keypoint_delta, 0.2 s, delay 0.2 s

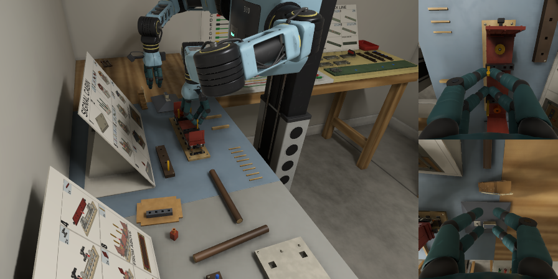R -204 488 1072, 1 100 0, -37 0 93, 15, tips 19 -16 131, 19 16 131, -19 15 131, -19 -16 131. L -25 501 831, 5 100 -5, -95 3 -32, 0, tips 19 8 131, 19 -8 132, -19 -4 131, -19 8 131. Base. Camera 588, 3 58 82, 100 -4 0

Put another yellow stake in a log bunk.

R500500500501500496498500504i500500500m500500500r500500500 L500501500491499497509499503t500506500i500494500m500494500r500506500 B500500500
